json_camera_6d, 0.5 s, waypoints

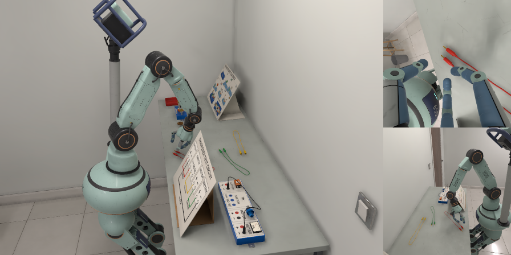R -72 108 1915, -35 69 63, 68 65 -34, 40, tips 0 -51 146, 15 8 147, -14 9 146. Base. Camera 1054, -4 -88 -47
{"arm": {"position": [-0.072, 0.108, 1.915], "rotation": [0.648, -0.307, 0.697, 0.675, 0.654, -0.340], "gripper": 0.040, "thumb": [0.000, -0.051, 0.146], "index": [0.015, 0.008, 0.147], "middle": [-0.014, 0.009, 0.146]}, "base": [0.000, 0.000, 0.000]}

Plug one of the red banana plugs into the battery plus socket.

{"arm": {"position": [-0.078, 0.119, 1.920], "rotation": [0.692, -0.337, 0.639, 0.719, 0.409, -0.563], "gripper": 0.040, "thumb": [0.000, -0.051, 0.146], "index": [0.015, 0.008, 0.146], "middle": [-0.014, 0.009, 0.146]}, "base": [0.000, 0.000, 0.000]}
